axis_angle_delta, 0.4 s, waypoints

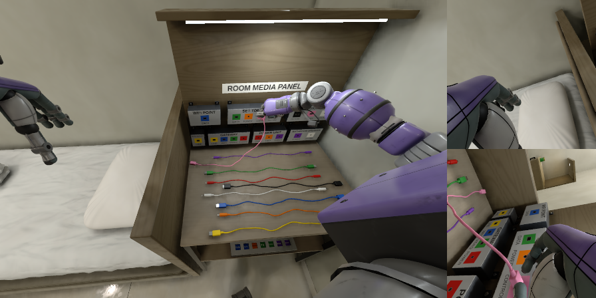R 544 -447 1010, 63 -19 -75, 39 92 10, 7, tips 18 31 106, 18 63 107, 7 44 71, -10 40 64. L 468 152 1187, 0 0 -100, -100 0 0, 96, tips 15 12 123, 21 -106 124, 4 -106 125, -13 -107 122. Base. Head -27 46. Camera 130 -36 1376, 62 -31 -72, -45 -89 0

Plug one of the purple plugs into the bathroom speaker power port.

right position: -0.2 -0.1 0.4; rotation: 0.68 -0.21 -0.70 0.1; gripper: 0.9; thumb: -0.1 -0.2 0.0; index: 0.0 0.2 0.1; middle: 0.0 0.0 0.3; ring: 0.0 0.0 0.1
left position: 0.0 0.0 0.0
base: 0.0 0.0 0.0
